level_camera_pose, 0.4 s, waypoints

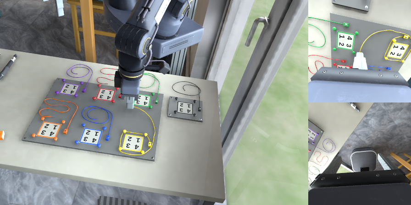R -303 462 889, 0 100 0, -62 0 79, 110. L -14 594 571, 0 100 1, -2 1 -100, 0. Camera 1407, 7 71 70, 100 -10 0
R424616472500600500438500579110 L497649393500600501498501400000

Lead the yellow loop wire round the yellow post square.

L491652385500600500539500408000
